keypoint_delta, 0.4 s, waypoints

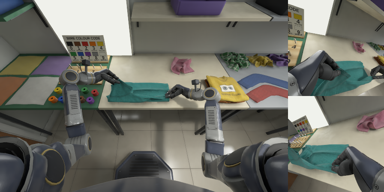R 147 537 383, -82 57 -10, 0 17 98, 0, tips 14 37 125, 20 49 125, 5 49 126, -12 47 122, -27 49 109. L -153 454 429, 82 57 -7, 0 -12 -99, 0, tips 14 -36 125, 18 -51 125, 4 -49 126, -12 -47 122, -27 -49 109. Base. Head 0 55. Camera 1356, 0 82 57, 100 0 0

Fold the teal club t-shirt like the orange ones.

R503510528499486467499498473t503528488i500486494m500492495r499500499l500500500 L501520551498490471498499469t503473489i501515494m501508495r500499500l500499500 B500500500
